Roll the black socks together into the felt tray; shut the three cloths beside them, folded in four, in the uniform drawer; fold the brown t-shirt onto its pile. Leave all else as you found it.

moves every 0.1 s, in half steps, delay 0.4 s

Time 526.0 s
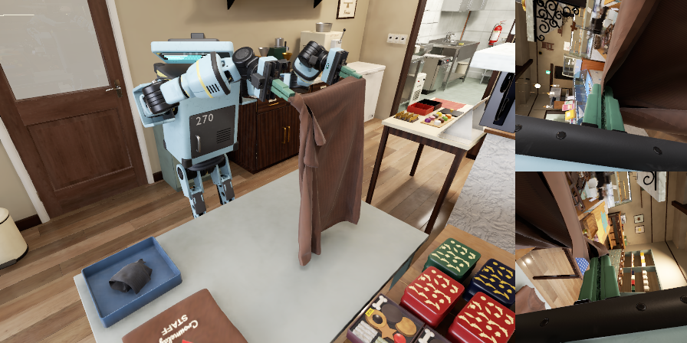C531 R523551435556522420513402482002e421568487 L585552488564522426486598517002e551581595

Re496494500
hold
hold
hold
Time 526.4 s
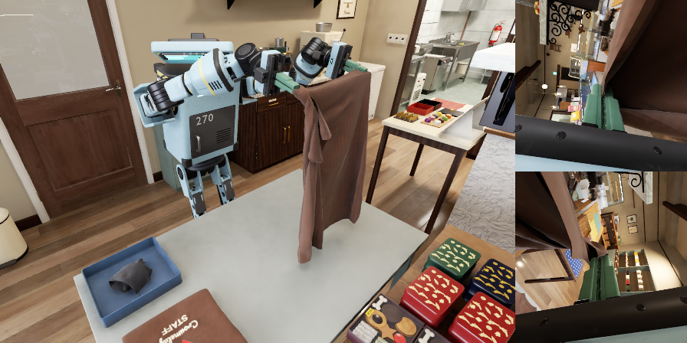C531 R525546433556518419510402485002e424567489 L587547486564518425489598514002e549579593

hold
B506500500
B518501500
B533501500
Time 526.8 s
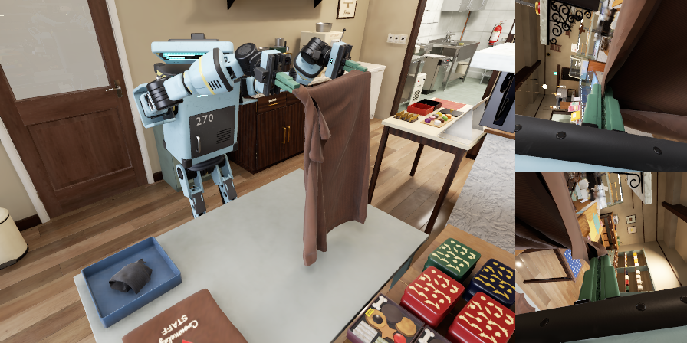C531 R525546433556517419510402486002e424566489 L587547486564518425489598513002e550579593

L511508489500500500500 B546501500
B554502500
B556502499
B552501499
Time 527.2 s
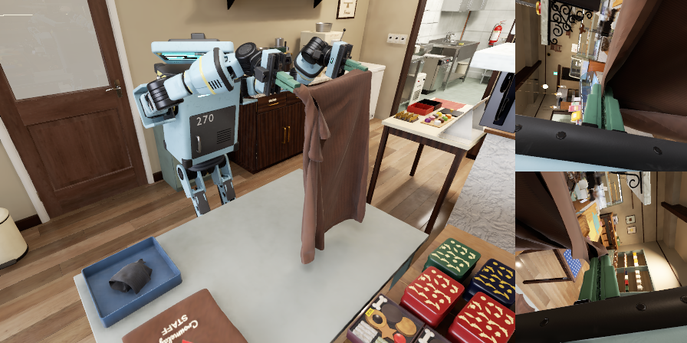C531 R526545432556517419510401486002e426566487 L588546485564517425489599513002e552579590

B543501500
B530501500
B514501500
hold
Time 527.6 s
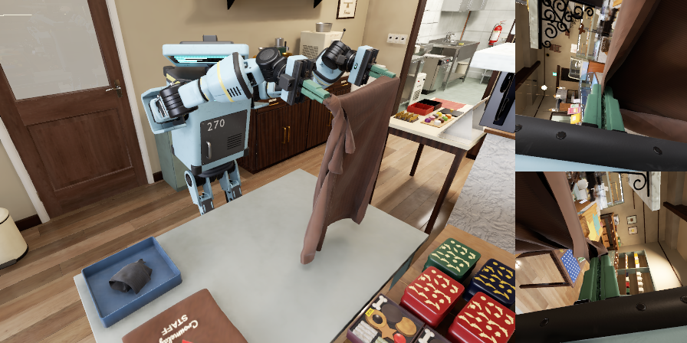C531 R543547413556518419510402486002e441567470 L605548466564518425489598513002e567579573

hold
hold
hold
hold
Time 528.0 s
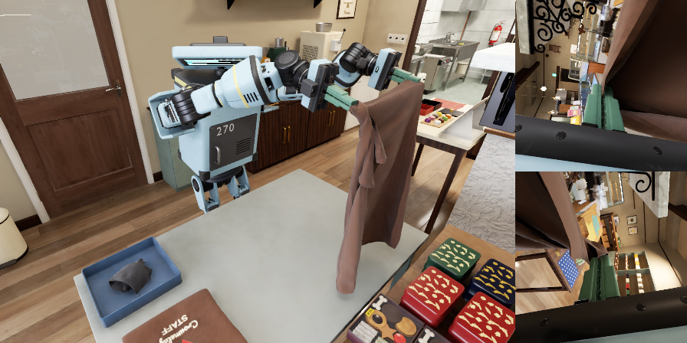C531 R553547402556518419511402485002e451567460 L615548455564518425489598514002e576579563

hold
hold
hold
hold
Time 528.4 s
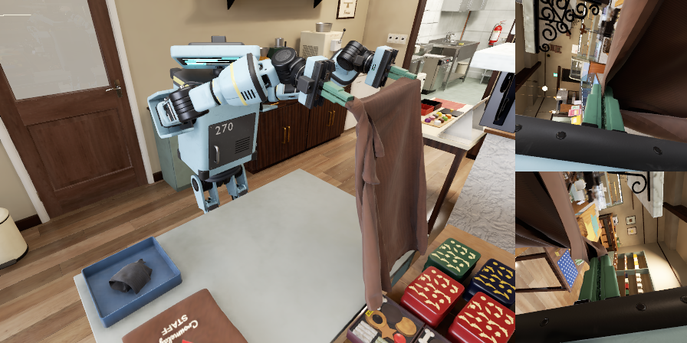C531 R551546404556517419510402486002e450566460 L613547458564517425489599513002e576579564

R500500498
L502500498
hold
R500498502
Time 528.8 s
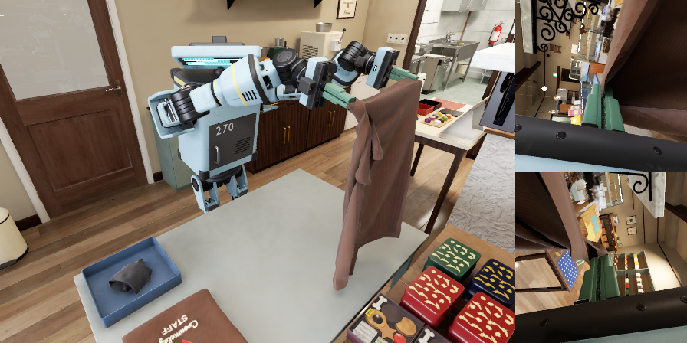C531 R551546404556517419510402486002e450566460 L613547457564517425489599513002e576579563

hold
hold
hold
hold
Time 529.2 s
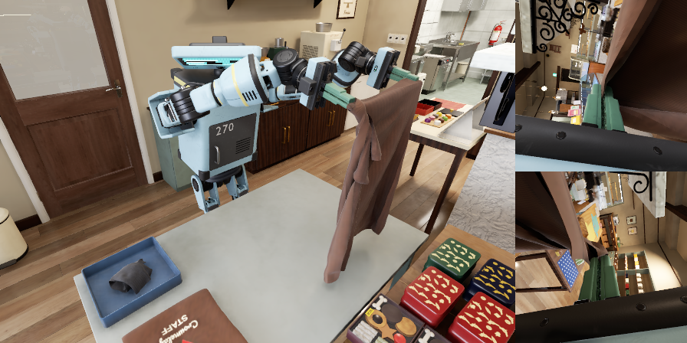C531 R551546404556518419510402486002e450566460 L614547457564517425489598513002e576579563

hold
hold
hold
hold
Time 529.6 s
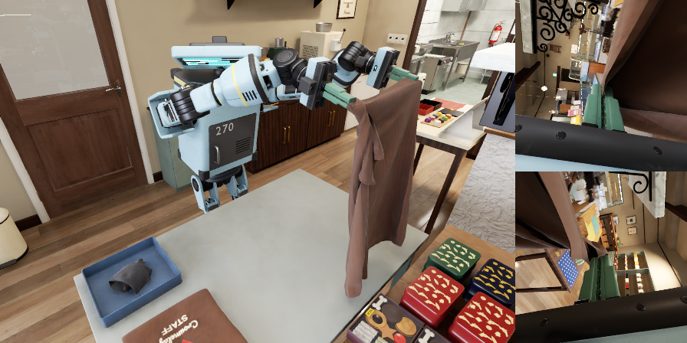C531 R552546404556518419510402486002e450566460 L614547457564517425489598513002e576579563

hold
hold
hold
hold
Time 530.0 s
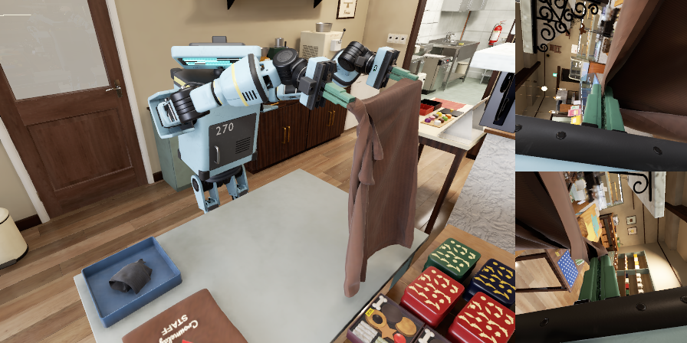C531 R551546404556517419510402486002e450566460 L613547457564517425489598513002e576579563

hold
hold
hold
hold
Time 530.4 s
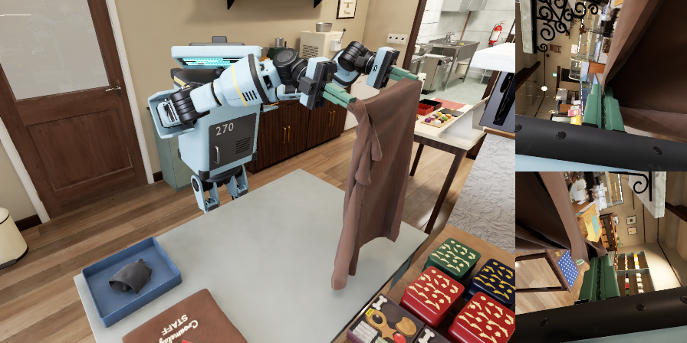C531 R552546404556517419510402486002e450566460 L613547457564517425489598513002e576579563

hold
hold
hold
hold
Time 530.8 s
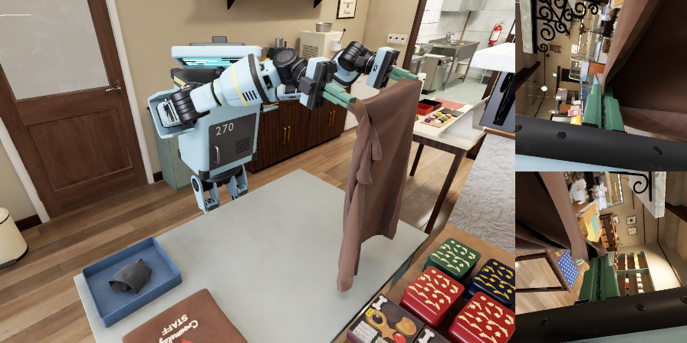C531 R552546404556517419510402486002e450566460 L613547457564517425489598513002e576579563

hold
hold
hold
hold
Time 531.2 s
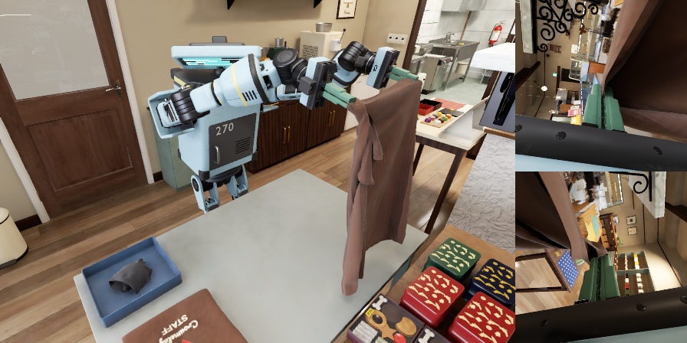C531 R552546404556517419510402486002e450566460 L613547457564517425489598513002e576579563

hold
hold
hold
hold
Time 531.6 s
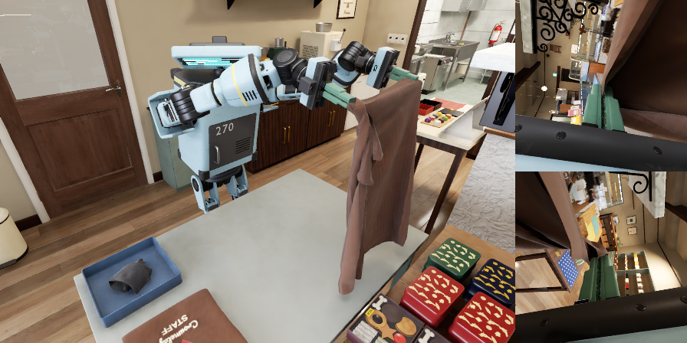C531 R552546404556517419510402486002e450566460 L613547457564517425489598513002e576579563

hold
hold
hold
hold
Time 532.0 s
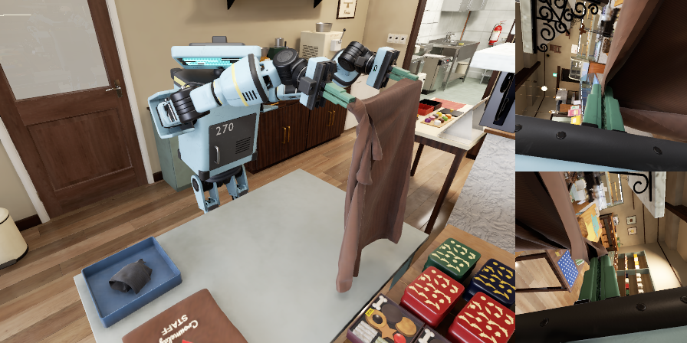C531 R552546404556517419510402486002e450566460 L613547457564517425489598513002e576579563

hold
hold
hold
hold
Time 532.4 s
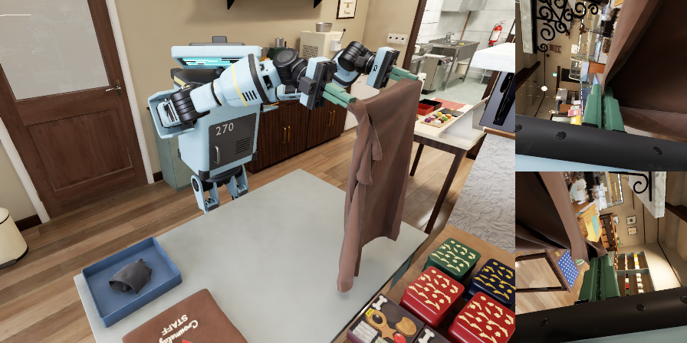C531 R552546404556517419510402486002e450566460 L613547457564517425489598513002e576579563

hold
hold
hold
hold
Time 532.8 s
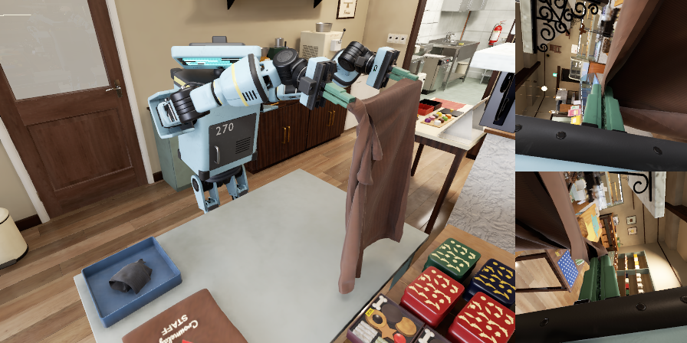C531 R552546404556517419510402486002e450566460 L613547457564517425489598513002e576579563

hold
hold
hold
hold
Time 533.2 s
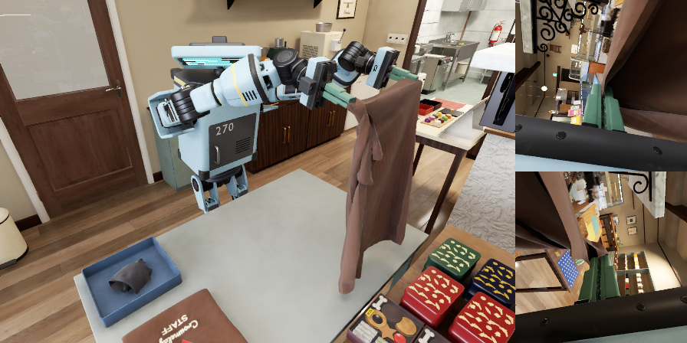C531 R552546404556517419510402486002e450566460 L613547457564517425489598513002e576579563

hold
hold
hold
hold
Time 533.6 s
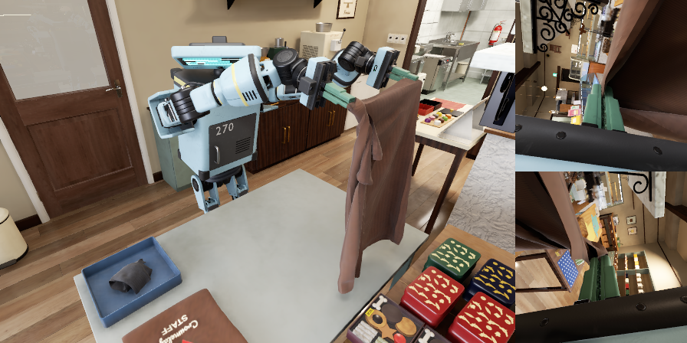C531 R552546404556517419510402486002e450566460 L613547457564517425489598513002e576579563

hold
hold
hold
hold
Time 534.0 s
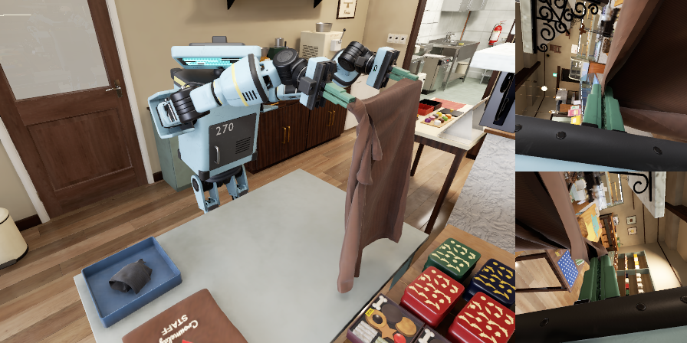C531 R552546404556517419510402486002e450566460 L613547457564517425489598513002e576579563

R500500498 L500500498
R502502494498500498500 L502502496498500498500
R505504492496500498500 L505504492
R505504490496500498500 L507504490496500498500
R505504488496500498500 L505502488496500498500
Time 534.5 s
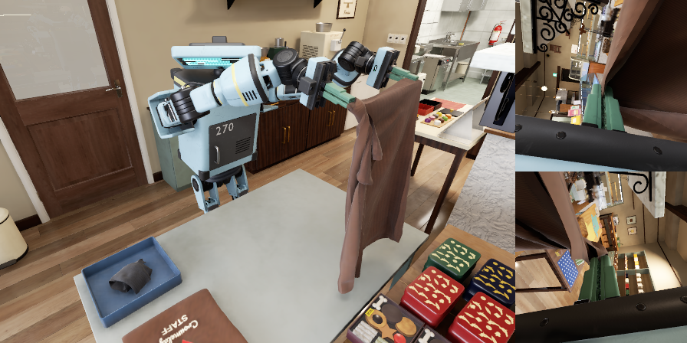C531 R552546404556517419510402486002e450566460 L613547457564517425489598513002e576579563

R505504488496500498500 L505506488496500496500
R505506490496500498500 L505506490
R505506490496500498500 L507508492496500498500
R505508492496500496500 L504506494496500498500
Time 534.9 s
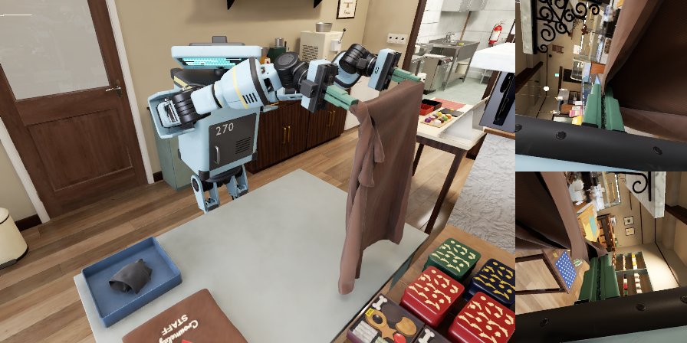C531 R553547401556515419509401488002e451568460 L615548455564515425490599511002e575580562

R502510496 L502508496
R500512498 L500512500
R498516500 L500516502
R498524502502500502500 L500524502
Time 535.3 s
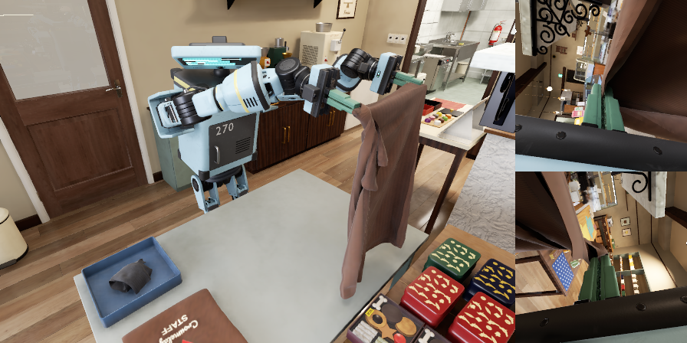C531 R554548400557512418507401490002e452569460 L616549453564512424492599509002e575581561

R496526502502498502500 L498528502502500502500
R496528504502498502500 L496528504504500502500
R494528506504498502500 L496528506
R491530509504500502500 L493530510504500502500
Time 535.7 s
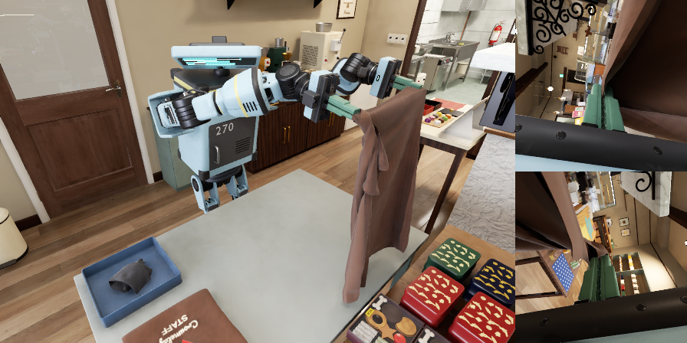C531 R554552399557511419506401491002e451571459 L616552453565511424493599509002e576583562

R489530511504500504500 L491530515506500504500
R485530519506498504500 L485530519506500506500
R478532524508498505500e471502488 L480532525506498506500
R476534526510498507500e471500488 L476534528508500507500
